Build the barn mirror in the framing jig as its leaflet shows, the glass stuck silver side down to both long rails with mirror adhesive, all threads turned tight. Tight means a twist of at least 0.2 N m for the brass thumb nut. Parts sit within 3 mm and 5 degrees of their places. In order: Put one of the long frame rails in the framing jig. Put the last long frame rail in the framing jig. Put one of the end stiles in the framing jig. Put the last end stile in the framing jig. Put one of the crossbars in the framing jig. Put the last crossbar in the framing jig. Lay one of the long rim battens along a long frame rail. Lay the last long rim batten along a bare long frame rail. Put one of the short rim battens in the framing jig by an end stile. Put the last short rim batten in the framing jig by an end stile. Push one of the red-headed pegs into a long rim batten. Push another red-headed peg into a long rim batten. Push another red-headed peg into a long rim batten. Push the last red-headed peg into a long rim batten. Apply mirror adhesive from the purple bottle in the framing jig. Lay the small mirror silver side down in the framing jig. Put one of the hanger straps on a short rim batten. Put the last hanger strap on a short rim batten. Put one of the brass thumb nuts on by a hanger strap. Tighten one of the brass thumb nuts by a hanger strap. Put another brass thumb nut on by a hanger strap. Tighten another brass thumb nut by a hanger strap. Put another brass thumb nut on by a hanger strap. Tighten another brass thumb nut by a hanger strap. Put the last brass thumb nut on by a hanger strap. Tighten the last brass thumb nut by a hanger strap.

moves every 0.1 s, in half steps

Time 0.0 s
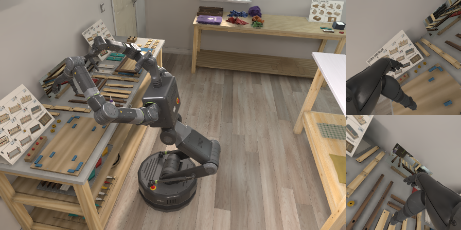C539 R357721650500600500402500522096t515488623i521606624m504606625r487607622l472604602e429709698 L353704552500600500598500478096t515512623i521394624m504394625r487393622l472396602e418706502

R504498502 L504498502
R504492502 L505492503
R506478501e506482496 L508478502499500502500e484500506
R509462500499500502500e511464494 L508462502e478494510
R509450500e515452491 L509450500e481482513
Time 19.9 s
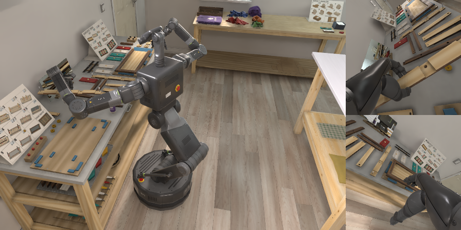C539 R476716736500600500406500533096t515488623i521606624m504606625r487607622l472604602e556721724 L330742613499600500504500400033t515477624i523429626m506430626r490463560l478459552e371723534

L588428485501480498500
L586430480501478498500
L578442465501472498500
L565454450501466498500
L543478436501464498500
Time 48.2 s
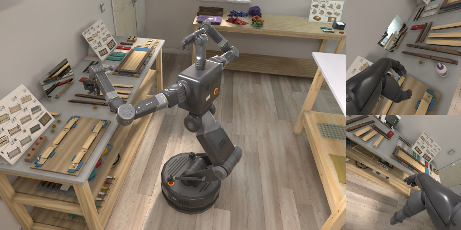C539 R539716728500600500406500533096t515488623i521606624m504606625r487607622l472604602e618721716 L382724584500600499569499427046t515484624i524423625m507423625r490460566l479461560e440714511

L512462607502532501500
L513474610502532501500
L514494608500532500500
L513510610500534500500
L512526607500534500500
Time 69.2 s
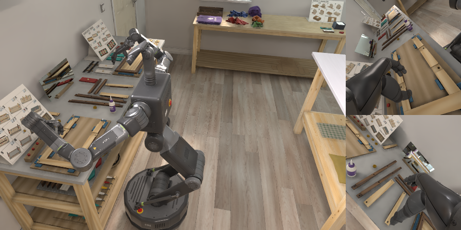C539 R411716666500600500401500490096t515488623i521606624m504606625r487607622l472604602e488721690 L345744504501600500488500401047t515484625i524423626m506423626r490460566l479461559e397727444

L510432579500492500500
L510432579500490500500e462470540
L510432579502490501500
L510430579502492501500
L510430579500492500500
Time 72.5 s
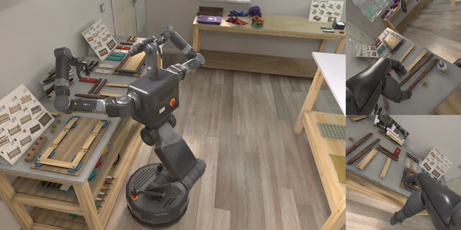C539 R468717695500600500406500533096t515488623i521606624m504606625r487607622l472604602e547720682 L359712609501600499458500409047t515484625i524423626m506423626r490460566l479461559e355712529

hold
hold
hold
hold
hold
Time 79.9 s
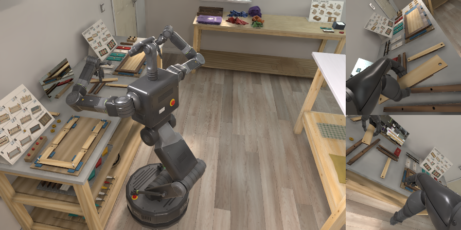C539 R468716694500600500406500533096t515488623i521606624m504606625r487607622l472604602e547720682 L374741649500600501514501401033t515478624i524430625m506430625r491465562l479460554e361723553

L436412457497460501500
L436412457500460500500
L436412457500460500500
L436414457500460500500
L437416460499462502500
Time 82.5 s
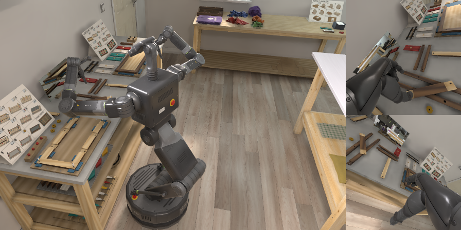C539 R468716694500600500406500533096t515488623i521606624m504606625r487607622l472604602e547720682 L348736633521597513553500415035t515487625i515418626m506457574r490460566l479461560e356723537

L490584493514510480500t500497500i500504500
L494558495510506487500t500501500i500501500
L497528497505502494500t500495499i500507499m500500499r500499499l500500499
Lt500498500i500502500m500499500r500499500l501500500
Lt500495500i500505500m500499500
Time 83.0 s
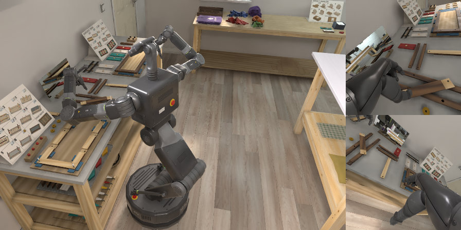C539 R468716695500600500406500533096t515488623i521606624m504606625r487607622l472604602e547721682 L347746632530594517550500413029t515484624i516423625m506456574r490460566l479461559e358733532

Lt500501500i500499500m500500501
R499496497 L499496497
R500484496e497492501 L500484496e504492502
R502468496e497478501 L500468496e508482506
R502452496e500460500 L501452498e512474512
R500446496e503444497 L501446498e513470515
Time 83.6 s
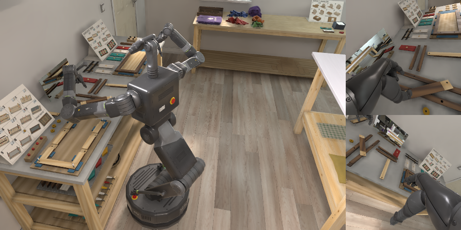C539 R468711695500600500406500533096t515488623i521606624m504606625r487607622l472604602e547716682 L347740632530594517550500413031t515485624i515422625m506456575r490459566l479461560e359730533

R500446496e503446497 L501448498e512466512
R499450497e503452499 L500452496e509464509
R498458499e500462500 L499460497e508468506
R498460499e500462500 L498460499e507470508
R499464497e500466500 L499466497e507474508
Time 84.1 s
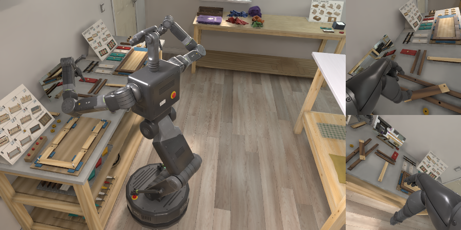C539 R468699695500600500406500533096t515488623i521606624m504606625r487607622l472604602e548702682 L347728632530594517550500413031t515485624i515422625m506456575r490459566l479461560e362721536

R499468497e496474500 L500470496e510478507
R499476497e490490502 L501480498e510484507
Le508496506
L499500497
hold
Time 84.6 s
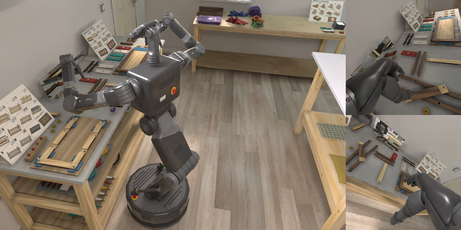C539 R468694695500600500406500533096t515488623i521606624m504606625r487607622l472604602e546700682 L347724632530594517550500413031t515485624i515422625m506456575r490459566l479461560e364718537

hold
hold
L498520495503502493500
L494548493506506487500
R500498496 L491582491509510480500
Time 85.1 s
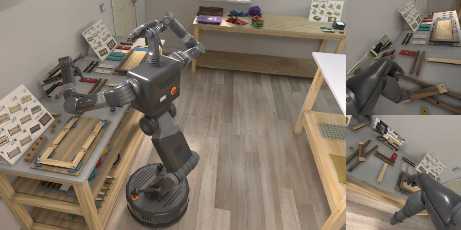C539 R468694695500600500406500533096t515488623i521606624m504606625r487607622l472604602e546699682 L347729632534592518548499412031t515485624i515422625m506456575r490459566l479461560e365721536

L488602492514512475500
L488614492515512472500
L488610492515510472500
L493590492513508477500
L494566493508506484500
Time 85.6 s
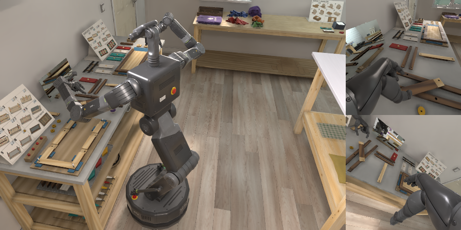C539 R468694695500600500406500533096t515488623i521606624m504606625r487607622l472604602e546700682 L345756631557579524539500408031t515485624i515422625m506456575r490459566l479461560e372734536

L497532497503504493500
hold
hold
hold
hold
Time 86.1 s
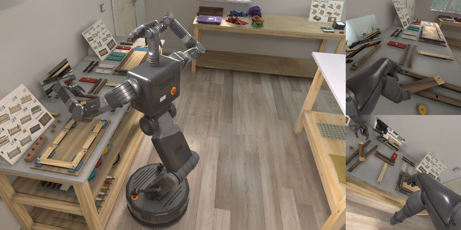C539 R468694695500600500406500533096t515488623i521606624m504606625r487607622l472604602e546700682 L345760631560576524537500407031t515485624i515422625m506456575r490459566l479461560e372735537

hold
L499496497
hold
hold
L500498496
hold
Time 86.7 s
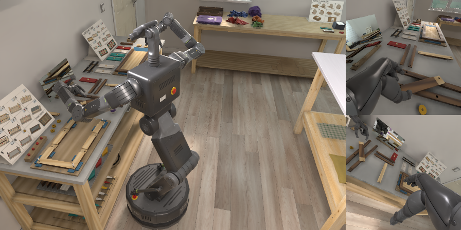C539 R468694695500600500406500533096t515488623i521606624m504606625r487607622l472604602e546700682 L344760631560577524537500407031t515485624i515422625m506456575r490459566l479461560e372734537

L499502497
L501516498
L501536498
L501556498
L501566498502500501500
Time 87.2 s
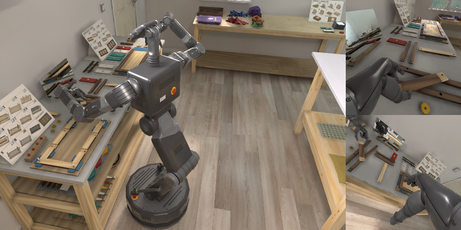C539 R468694695500600500406500533096t515488623i521606624m504606625r487607622l472604602e546700682 L345769631560576524537500407031t515485624i515422625m506456575r490459566l479461560e374736538

L502556496
L502538496
L499524497
L499516497
hold
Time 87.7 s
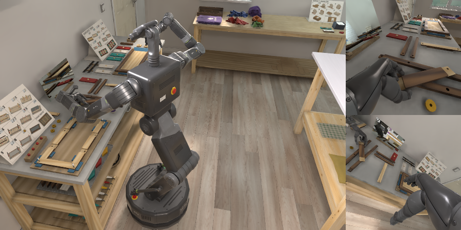C539 R468694695500600500406500533096t515488623i521606624m504606625r487607622l472604602e546700682 L344778631560576524537500407031t515485624i515422625m506456575r490459566l479461560e376739540

hold
hold
Lt500495500i500505500
hold
hold
Lt500496500i500504500
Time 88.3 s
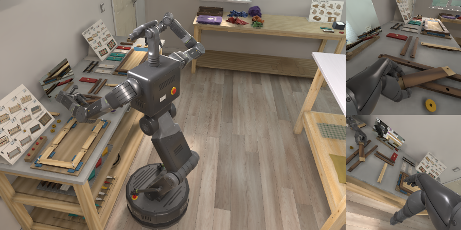C539 R468694695500600500406500533096t515488623i521606624m504606625r487607622l472604602e546700682 L344778631560577524537500407024t515481624i516427625m506456575r490459566l479461560e376739540

Li500504500
Lt499497500i499504500
Lt500499500i500502500
Lt500494499i500506499m500500498r500500498l500500499
Lt501490498i501510498m500500497r500500497l500500497
Lt501489498i501511498m500500497r500500497
Lt501488498i502512498m500500497r500500497l501500497
Lm500500497r500500497
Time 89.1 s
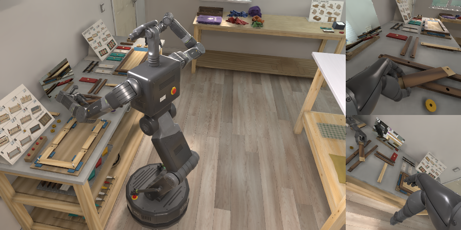C539 R468694695500600500406500533096t515488623i521606624m504606625r487607622l472604602e546700682 L344778631560577524537500407020t515478624i515430625m506456571r490460563l479461557e376739540

Lm500500497r500500497l501499498
Li501512497m500500497r500500497l500500498
hold
Lm500500498r500502499l500500498
hold
hold
Lr500501501
Lr500501501
Lr500501501
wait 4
L504484500497500505500
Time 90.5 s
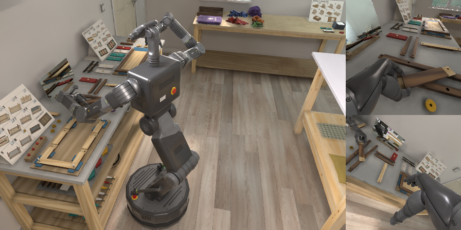C539 R468694695500600500406500533096t515488623i521606624m504606625r487607622l472604602e546700682 L344778631560577524537500407020t515478624i515430625m506456566r491463560l479460553e376739540

L508464502493500515500
L514444502490500526500
L518430504488500532500
L525424507486500535500
L528426511486500535500e476470491
